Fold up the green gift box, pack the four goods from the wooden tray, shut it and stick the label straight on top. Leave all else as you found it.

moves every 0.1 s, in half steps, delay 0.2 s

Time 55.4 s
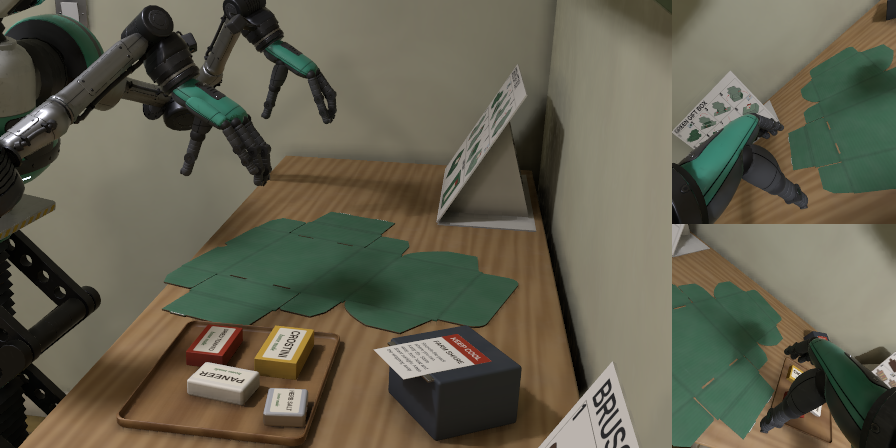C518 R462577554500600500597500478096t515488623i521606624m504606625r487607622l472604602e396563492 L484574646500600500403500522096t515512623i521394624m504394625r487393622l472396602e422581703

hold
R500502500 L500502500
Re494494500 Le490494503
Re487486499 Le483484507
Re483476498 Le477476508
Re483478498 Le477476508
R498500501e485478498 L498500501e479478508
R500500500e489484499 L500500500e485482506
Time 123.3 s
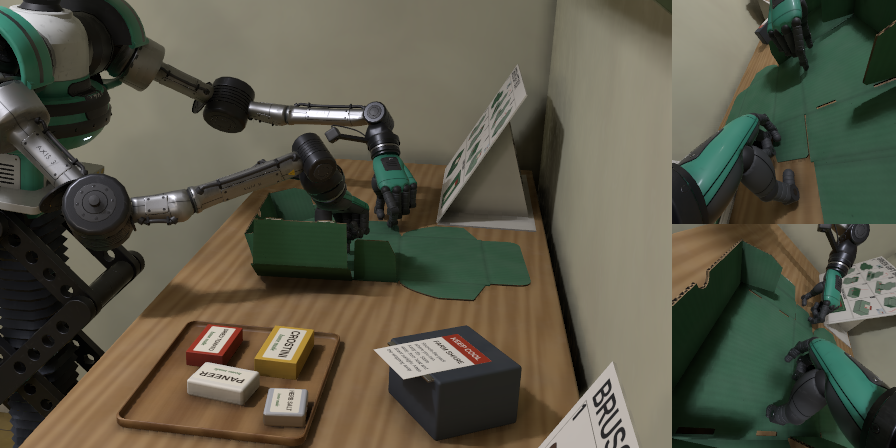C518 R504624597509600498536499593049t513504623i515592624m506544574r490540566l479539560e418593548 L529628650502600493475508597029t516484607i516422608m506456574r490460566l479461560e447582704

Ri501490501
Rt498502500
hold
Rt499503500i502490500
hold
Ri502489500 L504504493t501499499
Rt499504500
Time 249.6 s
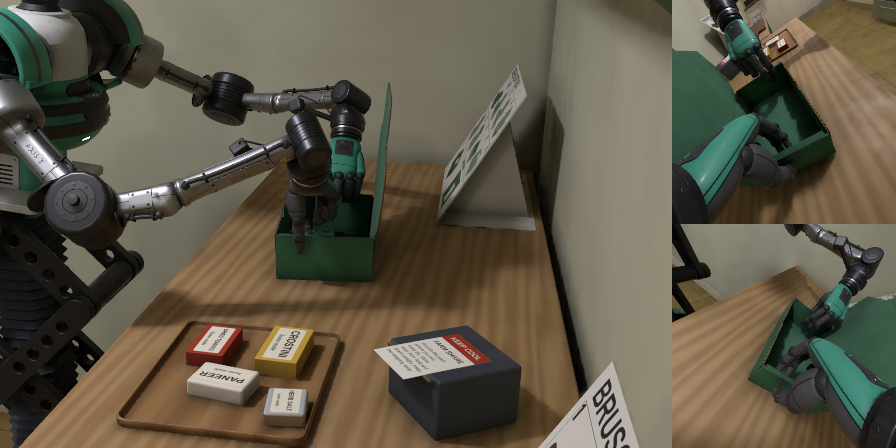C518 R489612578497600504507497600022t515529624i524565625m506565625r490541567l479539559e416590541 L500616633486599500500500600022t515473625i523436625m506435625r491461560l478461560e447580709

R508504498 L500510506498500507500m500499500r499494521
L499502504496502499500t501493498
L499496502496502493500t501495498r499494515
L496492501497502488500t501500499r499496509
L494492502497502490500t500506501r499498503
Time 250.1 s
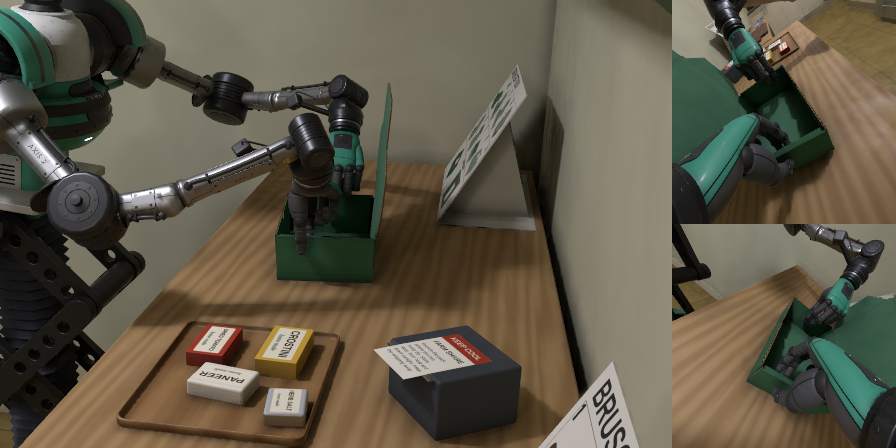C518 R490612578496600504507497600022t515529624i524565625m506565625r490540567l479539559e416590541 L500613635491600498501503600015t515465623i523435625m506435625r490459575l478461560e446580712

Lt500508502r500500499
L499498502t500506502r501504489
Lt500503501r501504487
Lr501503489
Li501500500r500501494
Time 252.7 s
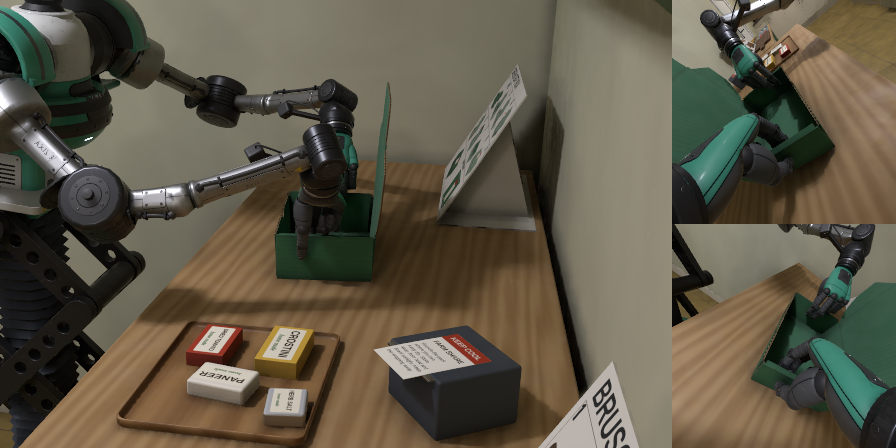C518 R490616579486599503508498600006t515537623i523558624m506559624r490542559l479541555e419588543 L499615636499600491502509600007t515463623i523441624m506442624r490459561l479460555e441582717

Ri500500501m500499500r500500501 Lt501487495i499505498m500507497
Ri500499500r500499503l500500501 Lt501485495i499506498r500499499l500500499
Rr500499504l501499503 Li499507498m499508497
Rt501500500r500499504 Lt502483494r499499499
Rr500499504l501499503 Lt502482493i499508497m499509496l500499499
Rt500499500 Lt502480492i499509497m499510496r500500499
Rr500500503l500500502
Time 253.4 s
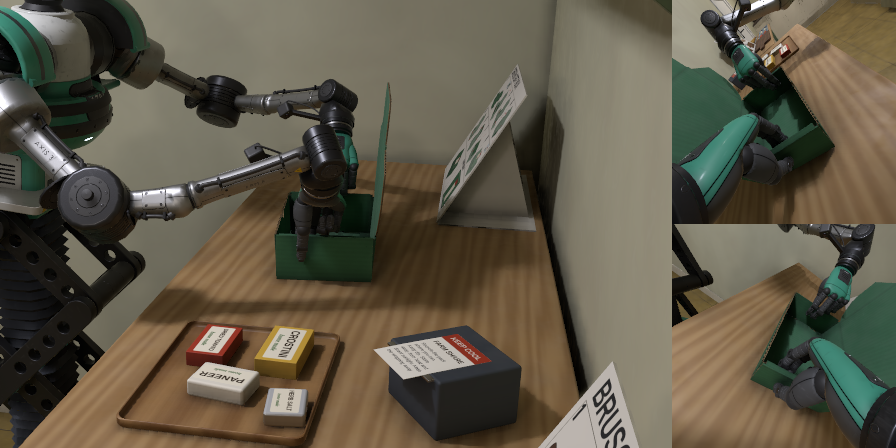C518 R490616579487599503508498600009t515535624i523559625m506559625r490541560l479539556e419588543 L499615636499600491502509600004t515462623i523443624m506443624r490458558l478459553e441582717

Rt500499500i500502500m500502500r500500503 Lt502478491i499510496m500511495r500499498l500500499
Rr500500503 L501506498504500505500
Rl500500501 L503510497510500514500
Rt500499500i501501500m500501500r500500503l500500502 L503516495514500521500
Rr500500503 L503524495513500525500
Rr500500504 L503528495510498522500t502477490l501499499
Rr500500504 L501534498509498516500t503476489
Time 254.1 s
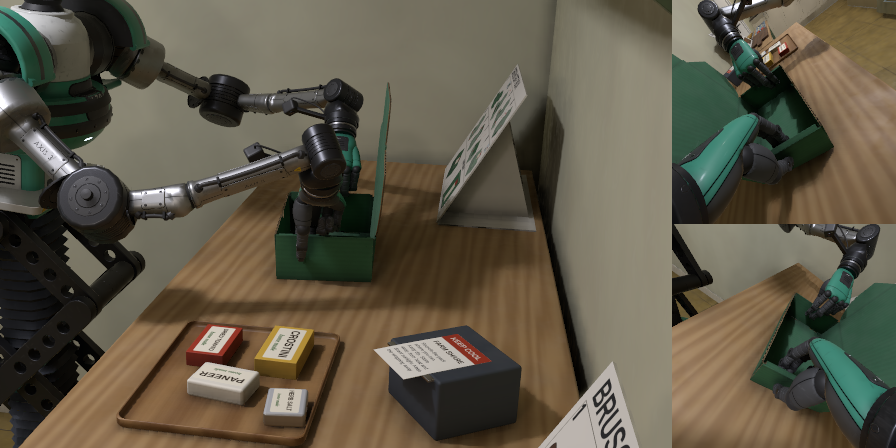C518 R490616579487599503508498600013t515533624i523561625m506561625r490540562l478539558e419588543 L499615636492600496501505600003t515462623i524444624m507444624r490457556l478459552e444581714

Rr499500505 L501538498509498510500
R504510499 L501540498508500508500
L502542499
L502544499
Rr500501504
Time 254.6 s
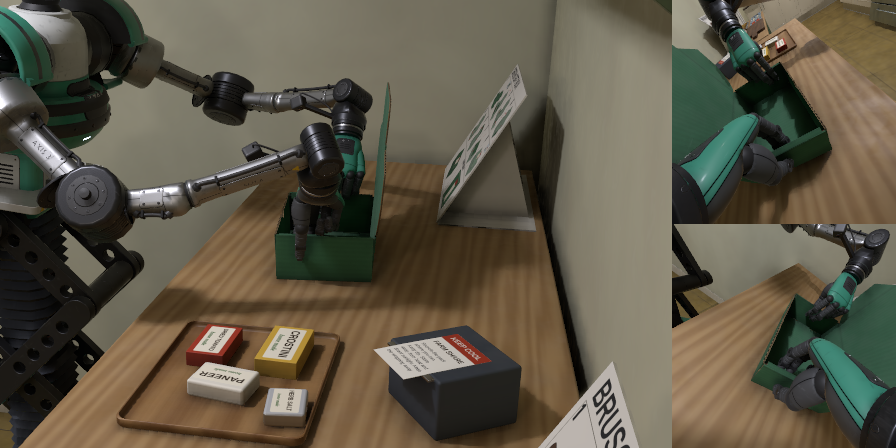C518 R490615579487599503508498600014t515533624i524561625m506561625r490540565l478539559e419588543 L499615635485599502501498600004t515464623i524445623m507445623r490457554l478458550e447579709

hold
L501542502503498510500
hold
hold
Rr501500503
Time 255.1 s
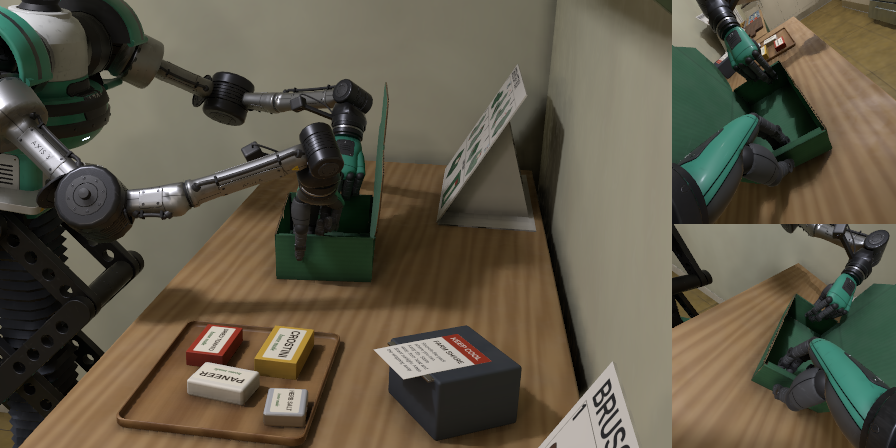C518 R490615579487599503508498600014t515533624i524561625m506561625r490540566l478539560e419588543 L500616635485599502501498600004t515465623i523446623m507446623r490457554l478458550e447579708

Lt502480492i498505498m499506497r500500501
Rr500500502 L502542499t501493498i499502499m500502499
L501542498t500501500i500499500m500499500r500500501
L501542498m500498501r500500501
L501540502
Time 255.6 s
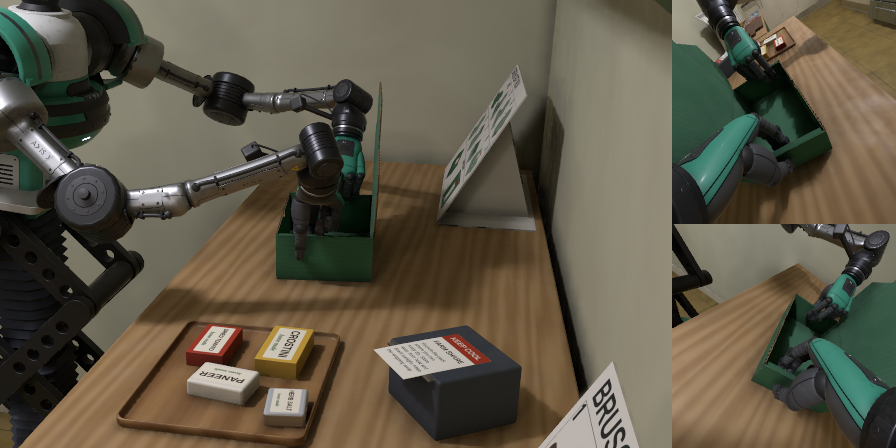C518 R490615579487599503508498600014t515533624i524561625m506561625r491540567l478539560e419588543 L500616635485599503501497600005t515466624i523446623m507446622r490457553l478458550e447579708

Lt500496499i501498500m500498500
Lt500498499i501496501m500496500
Rr500501502 Lt500497498i500497500r499499504
Li500498500
Lt500495498r499499505
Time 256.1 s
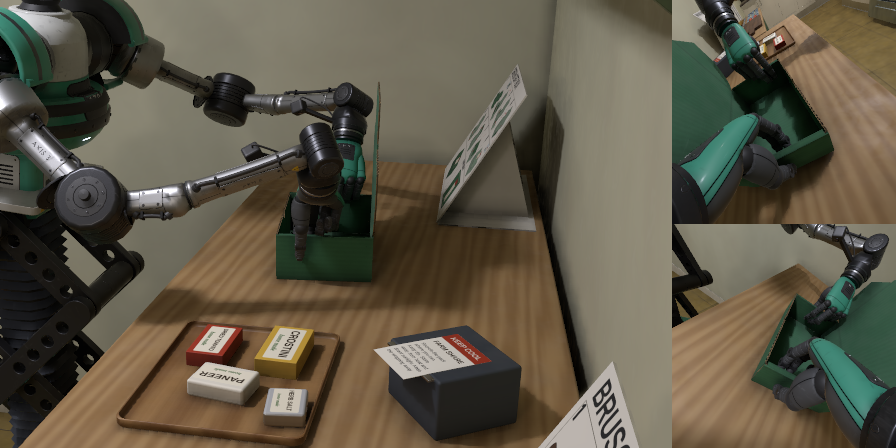C518 R490615579487599503508498600014t515533624i524561625m506561625r490540566l478539560e418588543 L500617633485599503501497600014t515472625i524444623m507443623r491457551l478458550e447580707

L500530508i500499500
Rr500500502 L501518510496498507500r499499506
Rt500497500i500503500m500503500 L499506513493498504500i500497501m500497501r499500507l500501501e493502519
R506504498498500501500 L499492513491498498500t501495500i500496502m500495502r499500510l501503503
R503494495499500496500t500496500i500503500m500503500 L498484509491500490500t501497500i500495501r499501514l501502506
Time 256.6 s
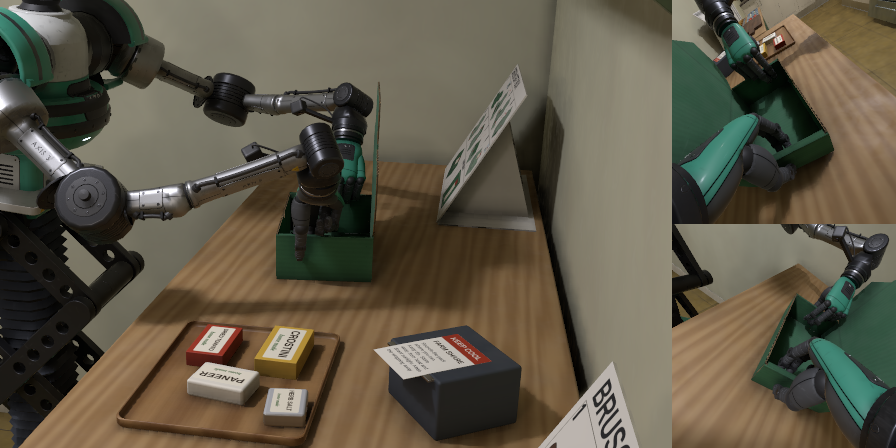C518 R490615579487599503508498600014t515533624i524561625m506561625r490540566l478539560e418588543 L500617633485599503501497600017t515473624i524441623m507441623r491457551l478458550e447580707

R501486496501500489500i500502500m500502500 L497478505492500486500t501500501i500496501m500497501r499500511l500501504
R497480497502498485500 L496476501493500483500t500503501r500499512l500500502
R496486499501498487500r500500499 L496482501497500488500r501501502l500500502
R496494501 Lm500499500r501502498
hold
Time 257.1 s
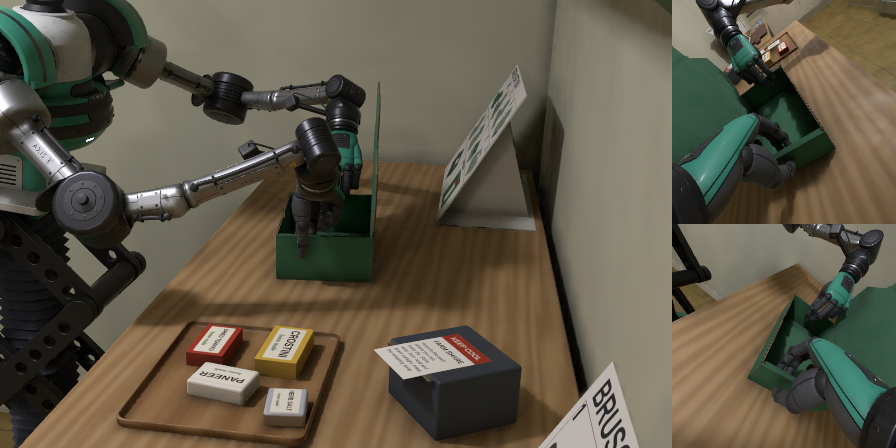C518 R491613578494600503507497600022t515528624i524565625m506565625r490540568l478539560e417589541 L500613635494600497501503600019t515470624i524435625m507435625r489458568l478460556e444580714

Rr500500499 Lt500501500l500500502
hold
hold
Ll501501501
L498500499
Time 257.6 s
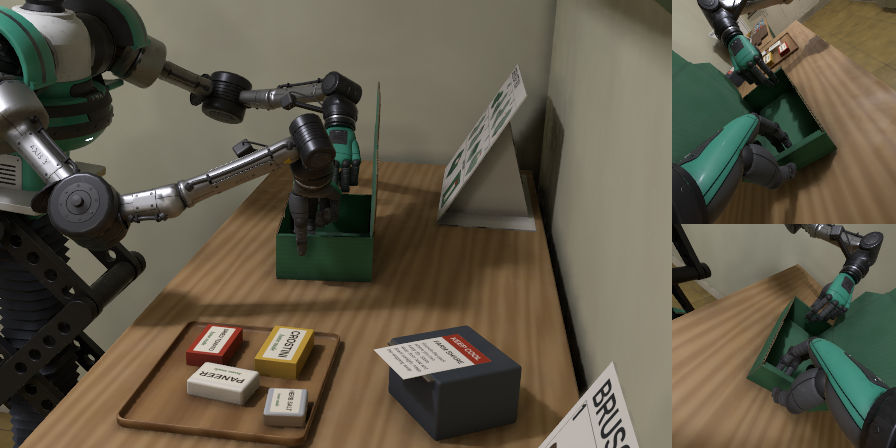C518 R490612578496600503507497600022t515528624i524565625m506565625r490540567l478539560e416590541 L500612635497600496502504600022t515471624i524435625m507434625r490459567l478460558e444580715

R500500500
hold
hold
R499466498501498489500t500498500i500502500m500502500 L496466501499502488500t500502500i500497500m500498500
R501432496499500480500t500496500i500504500m500504500 L495432505499502475500t500503500i500496500m500497500
R499414482499516480500 L489414520500484477500t500504500i500496500m500496500
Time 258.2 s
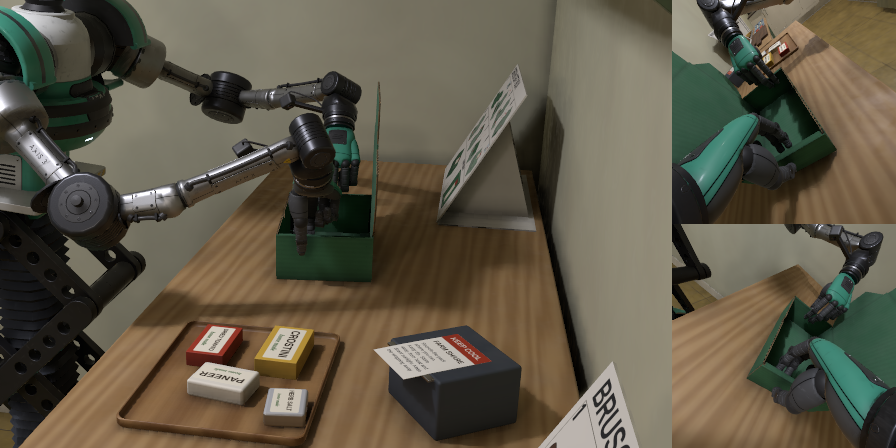C518 R490612578497600503507497600022t515528624i524565625m506565625r490540566l478539560e416590541 L499612635497600496502504600022t515472624i524435625m507434625r490460567l479461560e444580715

R497424466499536488500t500497500i500503500m500503500 L480424539499462490500
R492448442499550496500t500496500i500504500m500504500 L469440567500442500500t500504500i500497500m499497500
R490472426500554500500 L463456583501436502500
R489490414501554502500t500495500i500505500m500505500 L471476562501456502500
R488494412503554503500i500503500m500503500 L486490525500482500500m500499500
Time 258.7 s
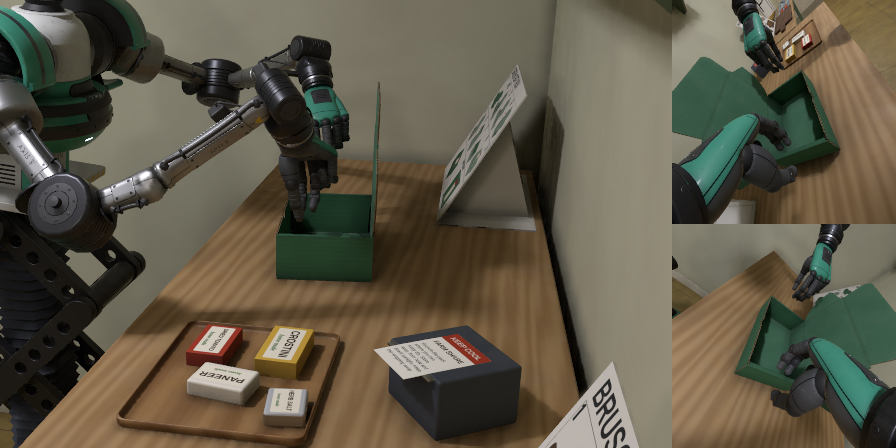C518 R491596571509600501526496597032t515524624i524570625m506570625r490540566l478539560e412588534 L496595642510600498481504598031t515476624i524430625m507430625r490460567l479461560e439574728

R490498411503556503500t500494500i500505500m500505500
R494500410501556504500t500497500i500503500m500503500 L503502497
R494504412501554502500t500494500i500506500m500506500
R494506412501554502500t500498500i500502500m500502500
R494510412501554502500t500494500i500506500m500506500
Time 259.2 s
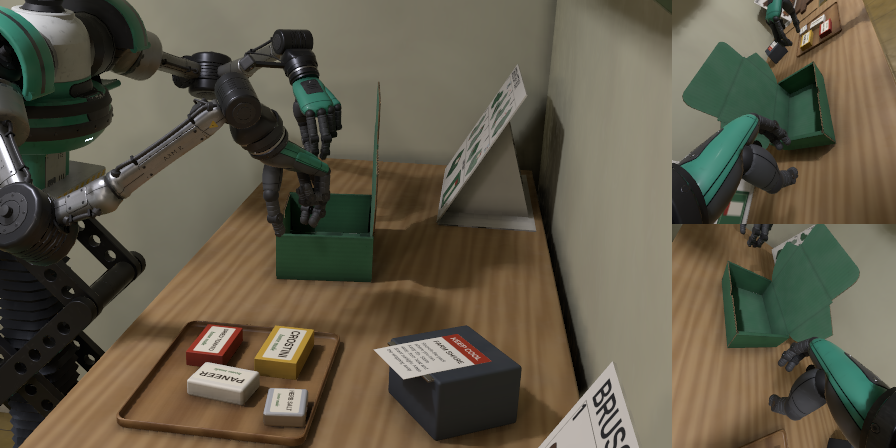C518 R488594547506600500571496570046t515517624i524577625m506577625r490540566l478539560e400589526 L492592650510600500462504592035t515478624i524428625m506428625r490460567l479461560e432571736

R496512412501556502500t500498500i500502500m500502500
R497516414501556502500t500493500i500507500m500507500
R499518413501554502500t501498500i499502500m500502500
R497524416501554504500t501493500i499506500m500506500
R498530419501554504500t500498500i500501500m500501500
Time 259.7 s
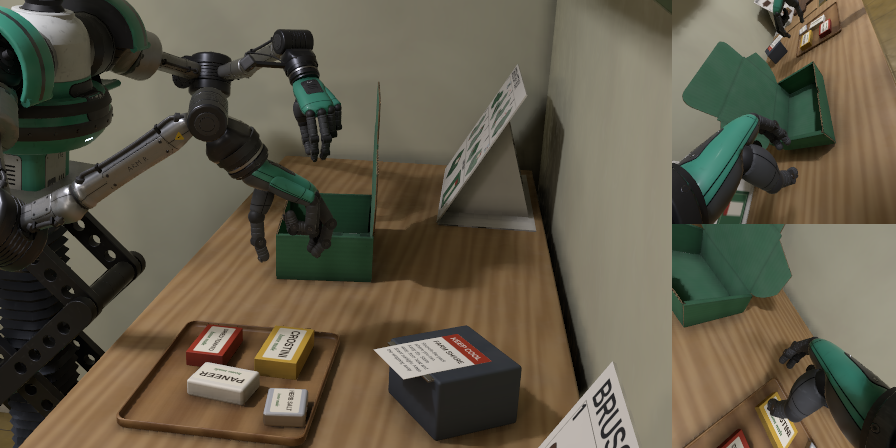C518 R487597525503600499595497530060t514510624i524584625m506584625r490540566l478539560e391590521 L492592650509600500462503592035t515478624i524428625m506428625r490460567l479461560e432571736

R499534430501550502500t500493500i500506500m500506500
R499534442501544502500t500499500i500501500m500501500
R499536459498536501500t500494500i500506500m500506500
R499534473499528502500
R501522487498516501500
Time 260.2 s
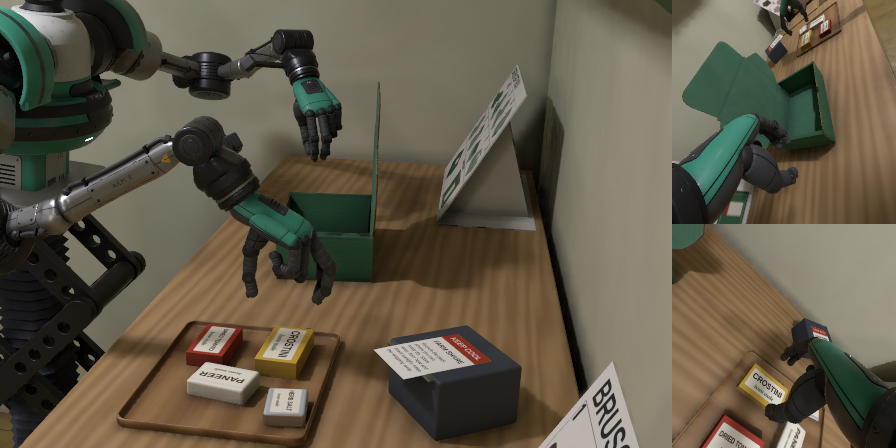C518 R487604508500600500600500491071t515504624i524589625m506589625r490540566l478539560e387590520 L492592650509600500462503592035t515478624i524428625m506428625r490460567l479461560e432571736

R501508496500508500500
hold
hold
R503532503t500501500
R505560505500498500500t500502500i500498500m500498500
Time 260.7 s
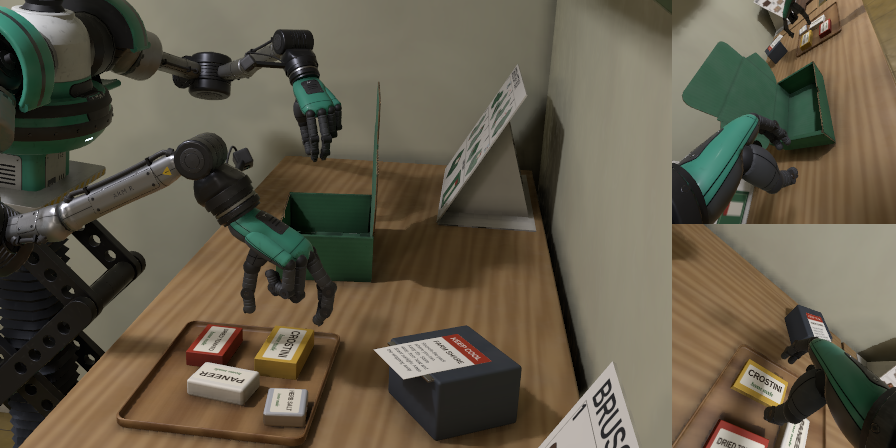C518 R487609505500600500597500477078t515500624i524593625m506593625r490540566l478539560e386592521 L492592650509600500462503592035t515478624i524428625m506428625r490460567l479461560e432571736

R505570505t500506500i500497500r500500499
R502550501t500504500m500498500r500500499
R500532500i500498500
R498518501t500507500i500495500m500495500r500500499l501500499
R500508500t500502500i500499500m500499500r500500501l501500500
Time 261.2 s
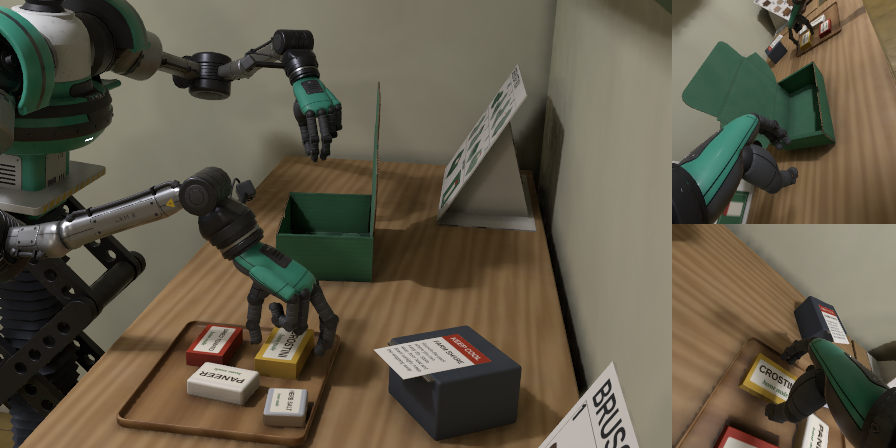C518 R488621506500600500597501478072t515505624i524591625m506592625r490540566l478539560e385595523 L492592650509600500462503592035t515478624i524428625m506428625r490460567l479461560e432571736

Rt500499500i500499500m500498500r500500501
Rt500497500
Rt500504500i500496500m500497500
Rt500506500i500494500m500495500
Ri500494500m500495500
Rt500505500i500494500m500495500
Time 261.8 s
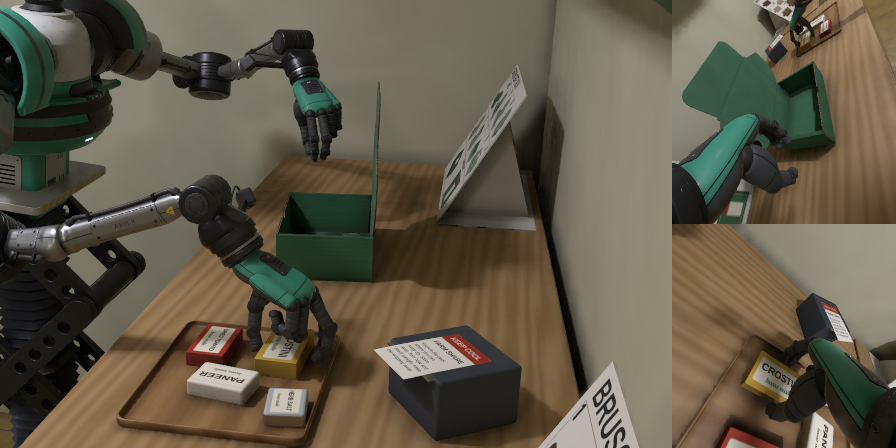C518 R488623505500600500597500478068t515506624i524588625m506589625r490540566l479539559e384596524 L492592650509600500462503592035t515478624i524428625m506428625r490460567l479461560e432571736

Rt500504500i500495500m500495500
Rt500504500i500495500m500495500
Rt500499500i500500501m500495500
Rt500502500i500499500m500499500
Rt500508500i500497500m500498500r500500498l500500499
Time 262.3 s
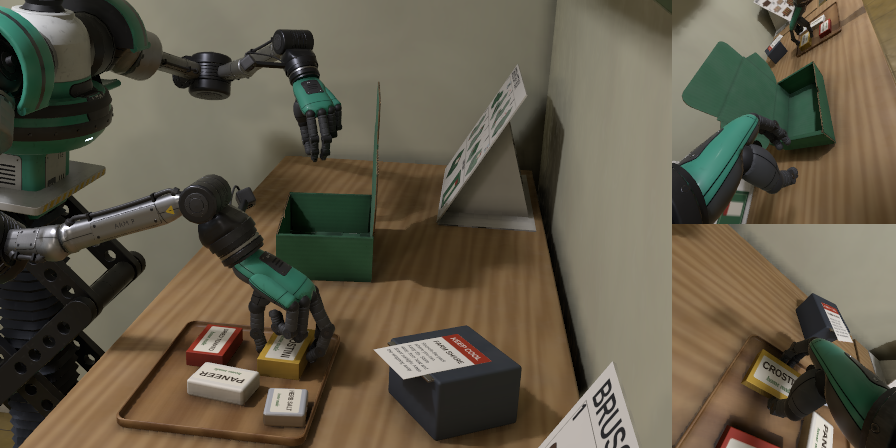C518 R488623505500600500597500478053t515512624i524579625m506580625r490540566l479539559e384596524 L492592650509600500462503592035t515478624i524428625m506428625r490460567l479461560e432571736

Rt501515499i499494499m500496499r500500497l500500497
R498498501t501516498i499493499m500494498
R498488501t501515498i499491499m500492498r500500497l501500497
R500474500t501515498r500500497
R500448500r500500497l500500498
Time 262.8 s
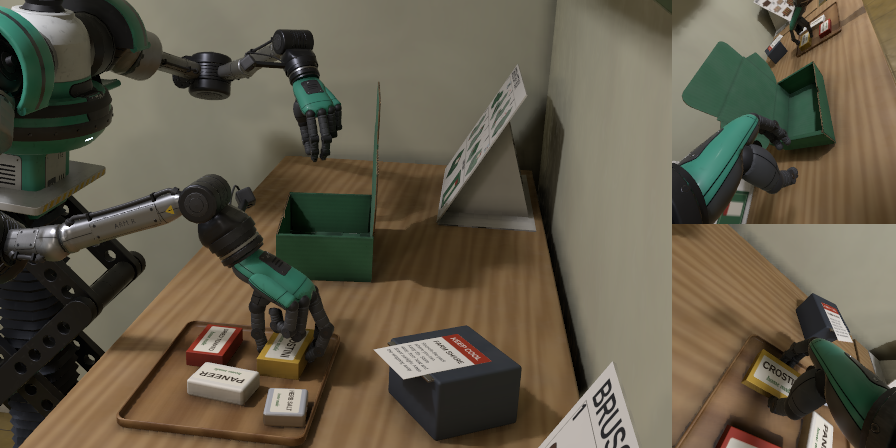C518 R488623506500600500597500478050t515515624i523579625m506580625r490540563l479540557e384596524 L492592650509600500462503592035t515478624i524428625m506428625r490460567l479461560e432571736

R500434500r500500497l500500498
R500448500
R500478500r500501497l500501498
hold
hold
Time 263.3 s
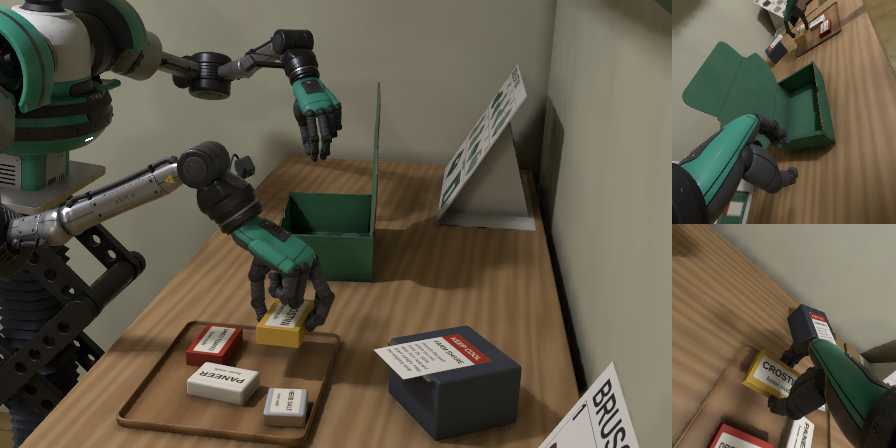C518 R488612506500600500597500478050t515514624i524579625m506579625r491540559l479540554e386593522 L492592650509600500462503592035t515478624i524428625m506428625r490460567l479461560e432571736

Rr499501499l500501498
R496480516
R489448542500498500500
R483430575500494500500r500501499
R480442599500494500500
R482464615500494500500
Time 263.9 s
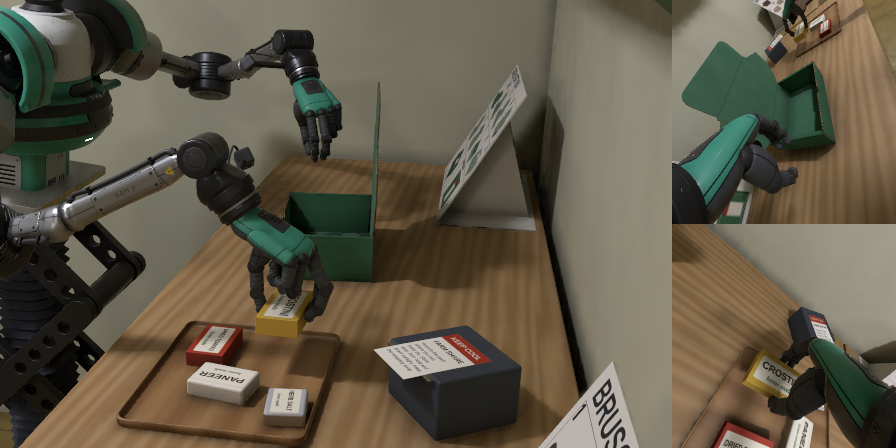C518 R487608509500600500598500478050t515514624i524579625m506579625r490541557l478541551e387592521 L492592650509600500462503592035t515478624i524428625m506428625r490460567l479461560e432571736

R488480622501494502500
R497486625501494502500
R509490624
R522494623500496500500
R530496622500494500500
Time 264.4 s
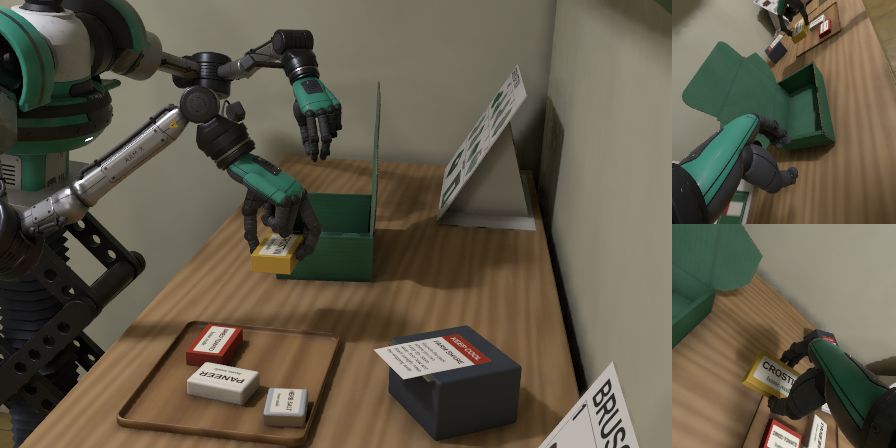C518 R484598536500600500599500483050t515514624i524579625m506579625r490542556l478541551e390594524 L492592650509600500462503592035t515478624i524428625m506428625r490460567l479461560e432571736

R534498621502494499500
R533498619502494501500
R529500621502494501500
R525498622500494500500
R524500622499494498500
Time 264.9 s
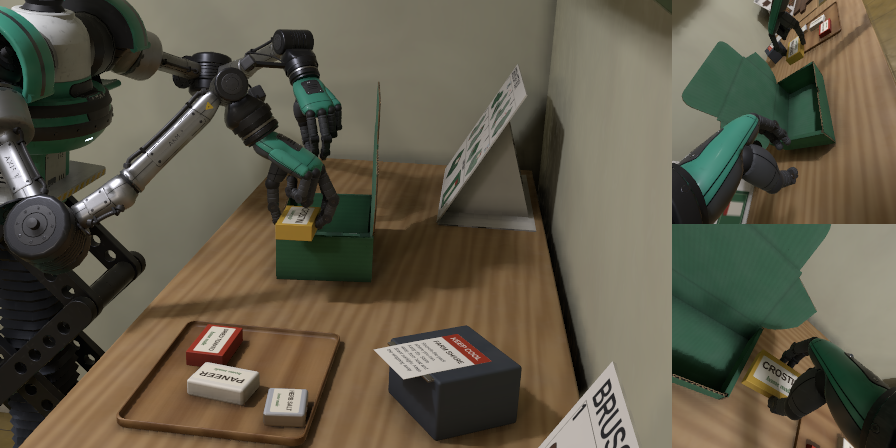C518 R490597567499600500599501487050t515514624i524579625m506579625r490542556l478541551e404596536 L492592650509600500462503592035t515478624i524428625m506428625r490460567l479461560e432571736

R521502621
R521508621502494499500
R521512621502494499500e542486561
R525528613502494499500e539472537
R527548598499496498500e535464515
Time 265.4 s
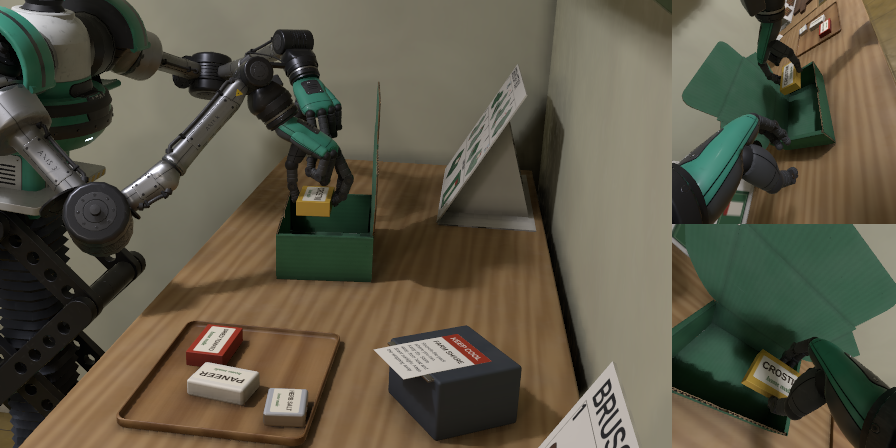C518 R496597597499600500600501492050t515514624i524579625m506579625r490542556l478541551e417596552 L492592650509600500462503592035t515478624i524428625m506428625r490460567l479461560e432571736

R523568568500496500500e519478503
R513576532502498499500e497502497
R504578505
R499580496
R497568497
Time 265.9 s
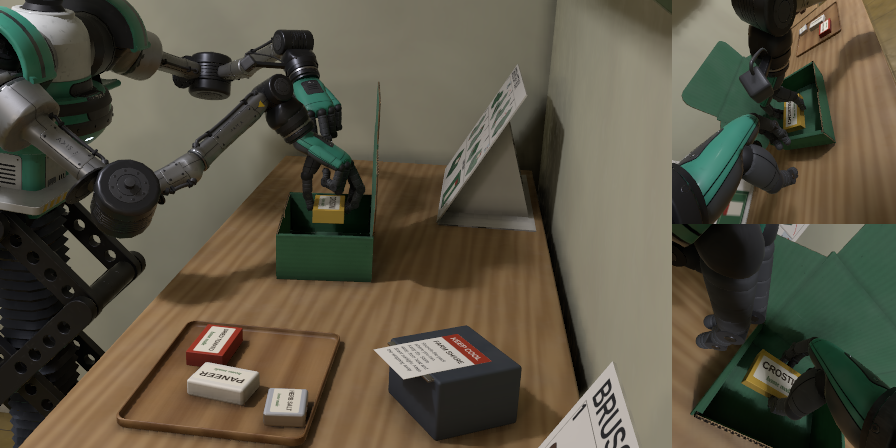C518 R501610619499600499600501496050t515514624i524579625m506579625r490542556l478541551e424590558 L492592650509600500462503592035t515478624i524428625m506428625r490460567l479461560e432571736

R499544498
R500520500t500508499i500496499m500496499
Rt500501500i500501500m500501500
Rt500499500
Ri500502500m500502500
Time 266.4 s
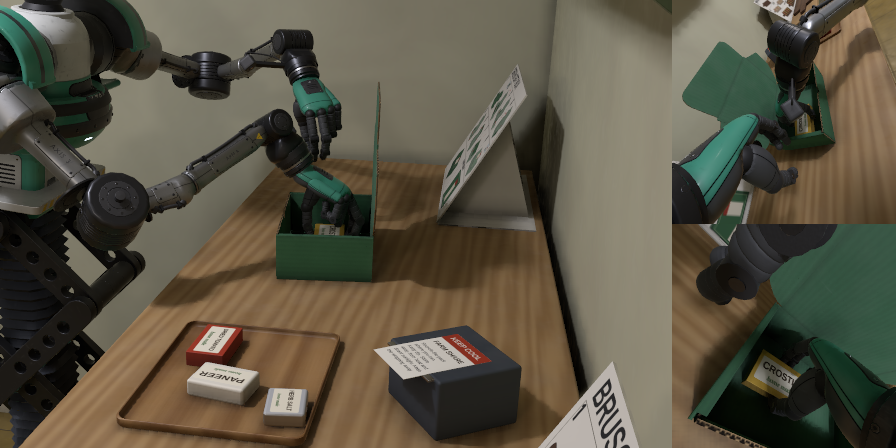C518 R501622618500600500600500496050t515514624i524578625m506579625r490542556l478541551e419595557 L492592650510600500462503592035t515478624i524428625m506428625r490460567l479461560e432571736

Rt500498500i500502500m500502500
Rt500498500i500503500m500503500
Rt500494500i500507500m500505500r500500503l500500502
Rt500495500i500507500r500499504l500499503
Rt500497500i500504500r500497505l501498506
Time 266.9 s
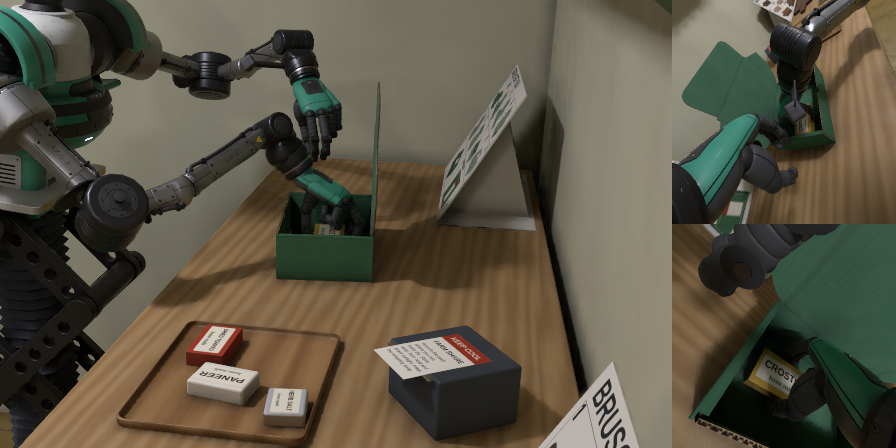C518 R501624618499600500600501496056t515511624i524582625m506583625r490542556l478541551e419595557 L492592650509600500462503592035t515478624i524428625m506428625r490460567l479461560e432571736

Ri500501500r500499506
Ri500499500l500500503
Rr500501503l500500502
R500480500r500500502l500500502
R500448500
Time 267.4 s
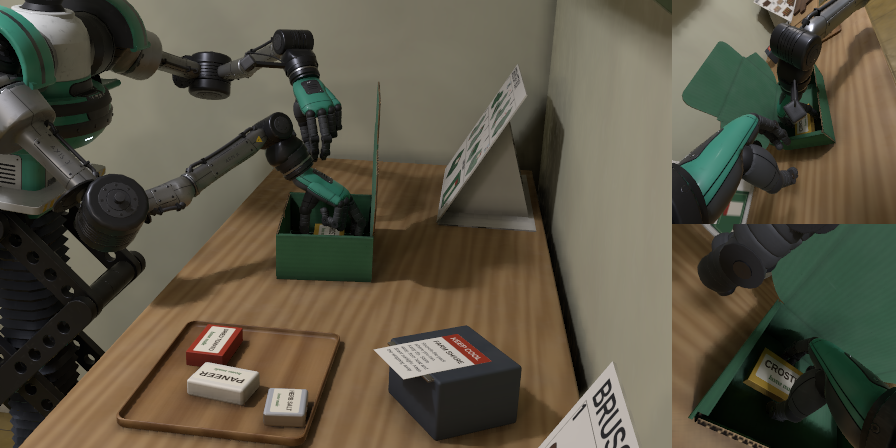C518 R501624618499600500600501496065t515507624i524587625m507586625r490540564l479540557e419595557 L492592650509600500462503592035t515478624i524428625m506428625r490460567l479461560e432571736

R501422502
R501416502
R492422479t500497500i500503500m500503500e517474485
R480430443500502500500e500480456
R471448404500506500500t500495500i500505500m500505500
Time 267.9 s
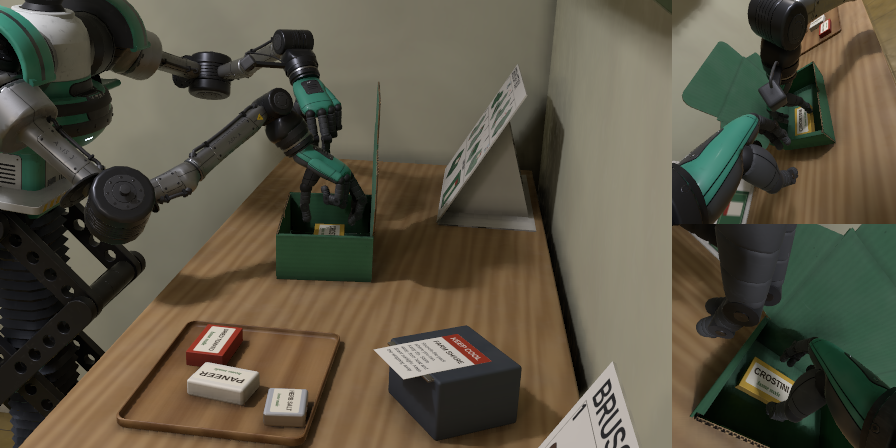C518 R501611618500600500600500495065t515507624i524587625m507586625r490540566l479540559e422592558 L492592650509600500462503592035t515478624i524428625m506428625r490460567l479461560e432571736

R472466383500506500500i500503500
R474484375498506501500
R475494372499506502500
R475498372
R475498374501506502500
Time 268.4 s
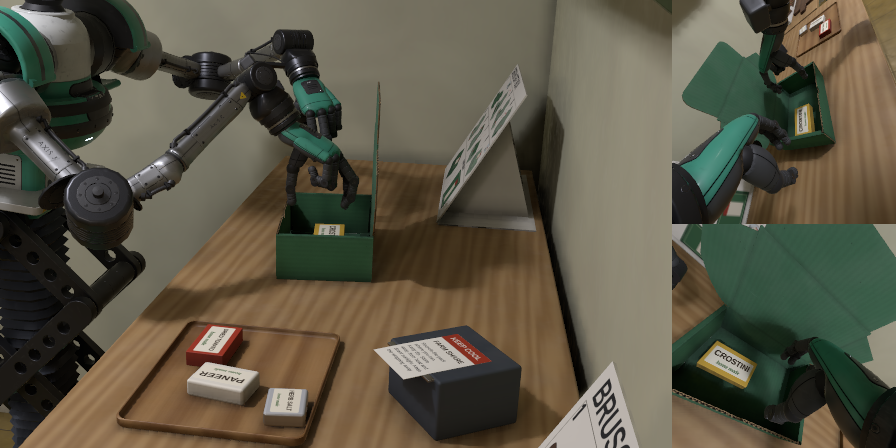C518 R495600596501600500600500492075t515502624i524592625m507592625r490540566l479540559e417590543 L492592650509600500462504592035t515478624i524428625m506428625r490460567l479461560e432571736

R472500375
R468500376498506501500e425480432
R462500378498506501500
R456498379500506500500
R447500384500504500500
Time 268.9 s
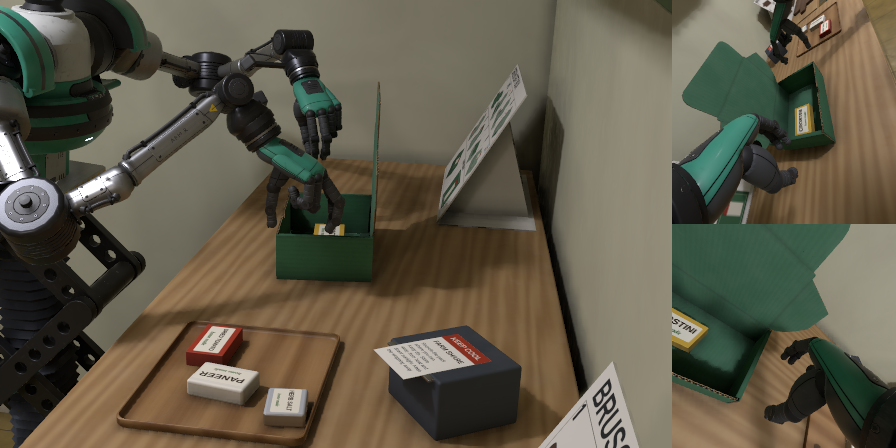C518 R489600565500600500599500488075t515502624i524592625m507592625r490540566l479540559e400588525 L492592650509600500462504592035t515478624i524428625m506428625r490460567l479461560e432571736

R443498385500504500500
R440500388498506501500
R440502388499506502500
R441508392501504502500e406450474
R443518393500504500500e417480494
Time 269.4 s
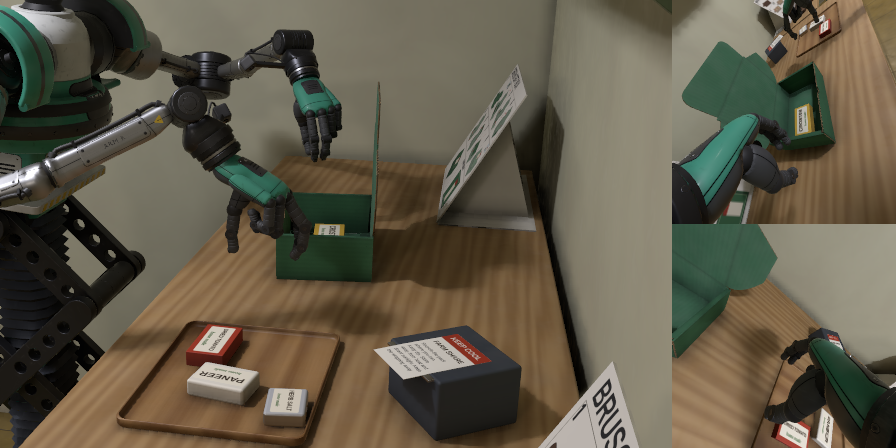C518 R478600538500600500599500483075t515502624i524592625m507592625r490540566l479540559e376578510 L492592650509600500462504592035t515478624i524428625m506428625r490460567l479461560e432571736

R452532410500504500500
R466544439499504502500
R483540469499504502500
R493524490
hold
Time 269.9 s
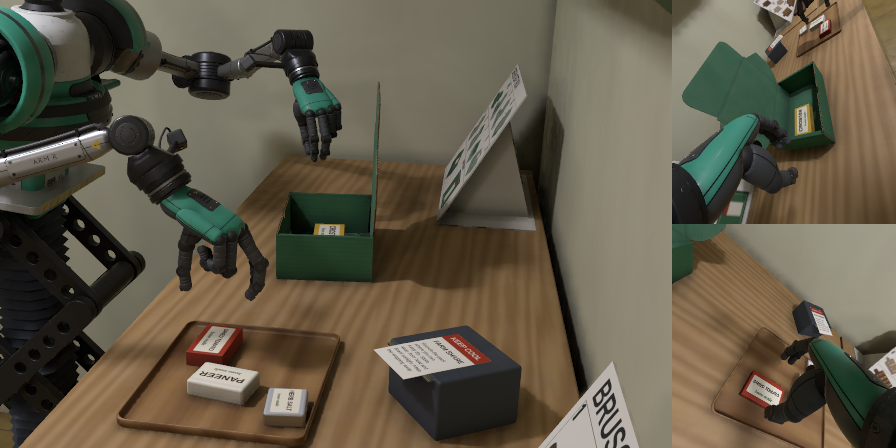C518 R465605512500600500598500479075t515502624i524592625m507592625r490540566l479540559e358575509 L492592650509600500462504592035t515478624i524428625m506428625r490460567l479461560e432571736

R498500501500500500500
R500500500
hold
R500504500m500499500
R500532500t501505500i500497500m500497500
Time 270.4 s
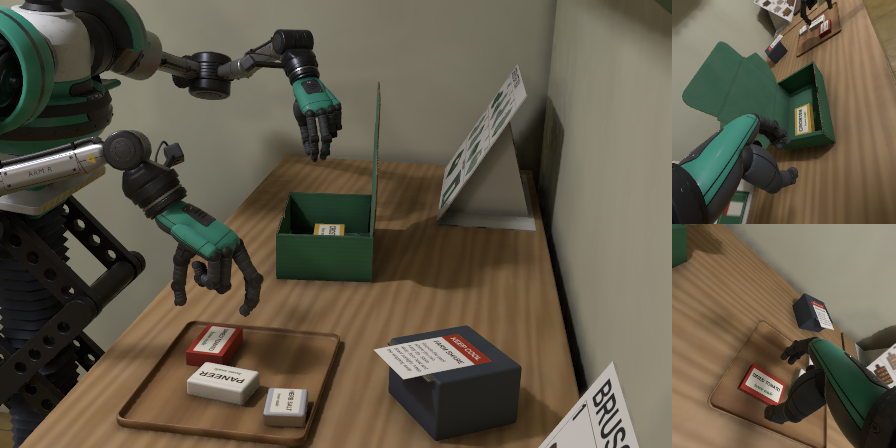C518 R463609509500600500598500478075t515502624i524592625m507592625r490540566l479540559e357577510 L492592650509600500462503592035t515478624i524428625m506428625r490460567l479461560e432571736

R499560498t500502500i500498500
R499566498t500503500i500498500
R499550498t500507500i500495500m500495500r500500498l500500499
R500532500t500501500i500499500m500500501r500500501l500499501
R498518501t500505500i500497500m500497500r499500500l501500500
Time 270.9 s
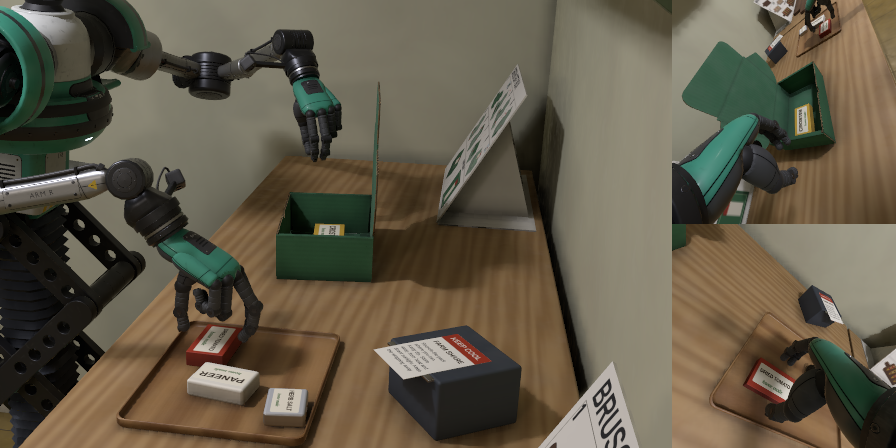C518 R463619509499600500597501478070t515505624i524589625m507589625r490540566l479540559e356580511 L492592650509600500462503592035t515478624i524428625m506428625r490460567l479461560e432571736

Rt500499500i500499500m500499500r500500501l501500501
R500502500
Rt500499500
Rt500504500i500495500m500495500
hold
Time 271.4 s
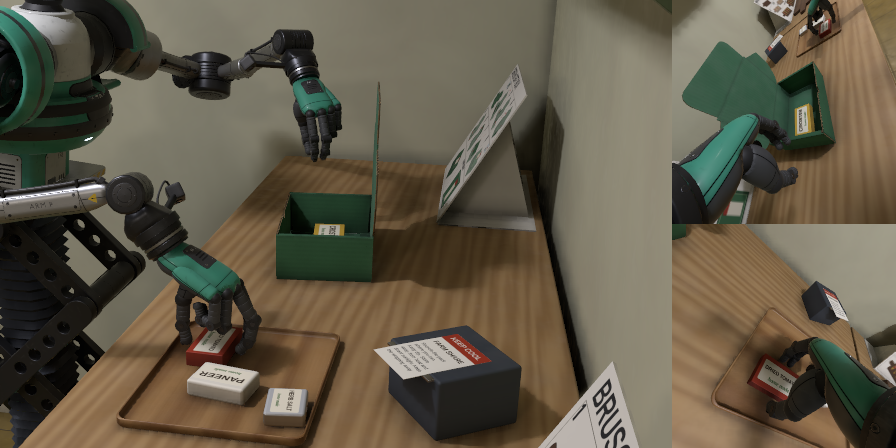C518 R463623509500600500598500478063t515508625i524586625m506586625r490540566l479539559e355581512 L492592650509600500462503592035t515478624i524428625m506428625r490460567l479461560e432571736

Rt500504500i500495500m500495500
Rt500504500i500495500m500495500
Rt500504500i500495500m500495500
Rt500504500i500495500m500495500
Rt500504500i500495500m500495500
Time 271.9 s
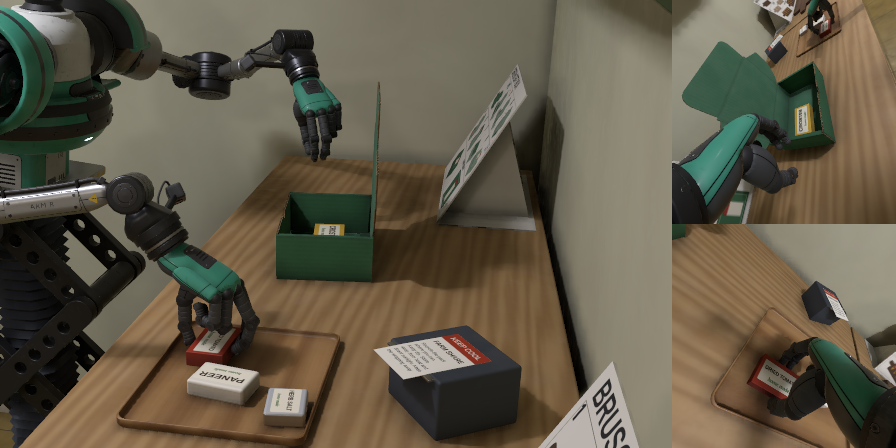C518 R463623509500600500597500478051t515513625i524579625m506579625r490540566l479539560e356581512 L492592650509600500462503592035t515478624i524428625m506428625r490460567l479461560e432571736

Rt500502500i500499500m500499500
Rt500508499i500498499m500498499r500500499l500500499
Rt501514498i499495499m500496499r500500497l500500497
R500492500t501515498i499494499m500494498
R500482500t501515498i499492499m500492498r500500497l501500497
R501460502i500491499r500500497l501501498
